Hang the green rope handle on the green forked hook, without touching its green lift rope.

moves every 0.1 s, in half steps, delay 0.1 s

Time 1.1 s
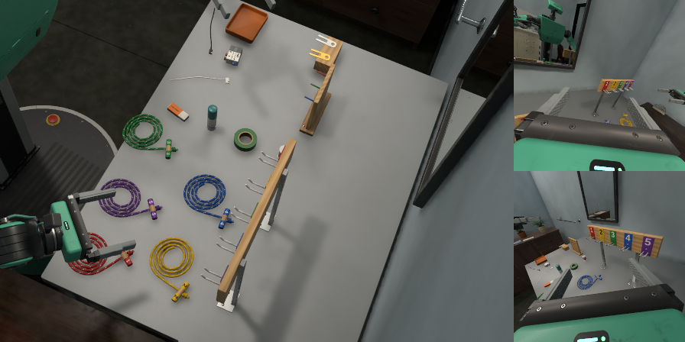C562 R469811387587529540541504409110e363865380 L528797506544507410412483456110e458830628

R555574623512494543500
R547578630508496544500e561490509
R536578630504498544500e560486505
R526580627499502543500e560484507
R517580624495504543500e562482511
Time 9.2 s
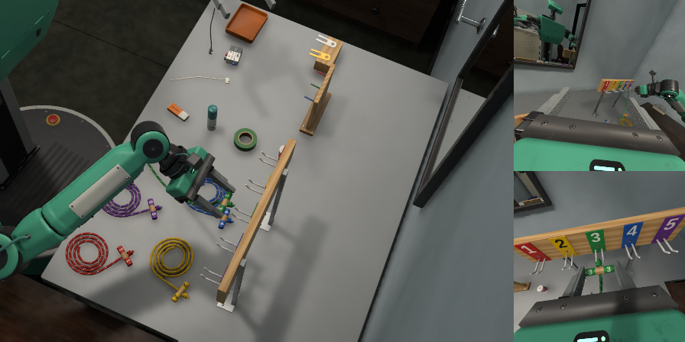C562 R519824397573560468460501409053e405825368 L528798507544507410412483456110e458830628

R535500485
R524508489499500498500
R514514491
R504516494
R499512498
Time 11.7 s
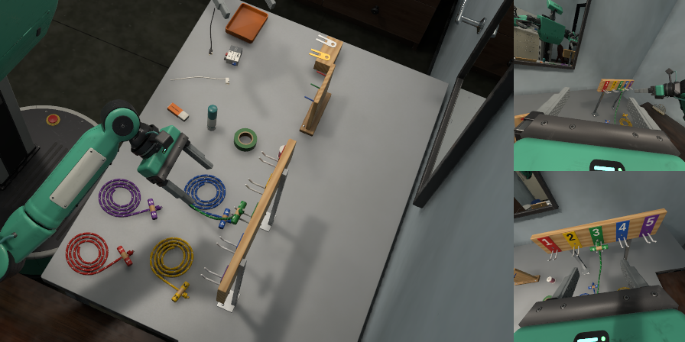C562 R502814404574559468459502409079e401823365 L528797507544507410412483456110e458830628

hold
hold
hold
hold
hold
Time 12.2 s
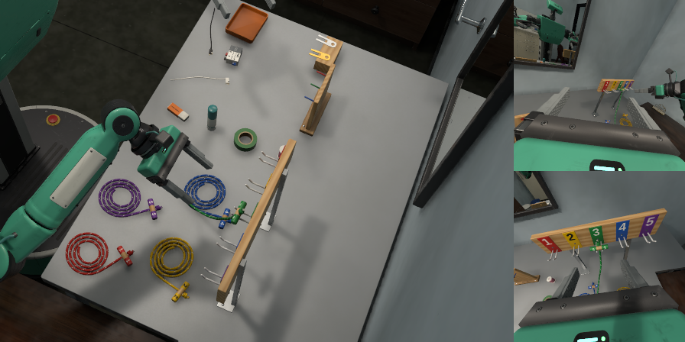C562 R503814404574559468459502409079e401823365 L528797507544507410412483456110e458830628

hold
hold
hold
hold
hold
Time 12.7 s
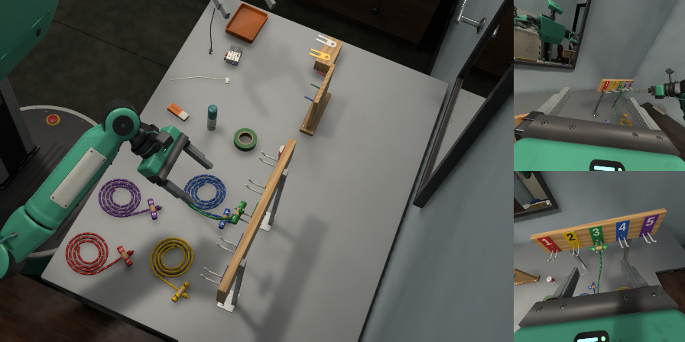C562 R503814404574559468459502409079e401823365 L528798507544507410412483456110e458830628

done
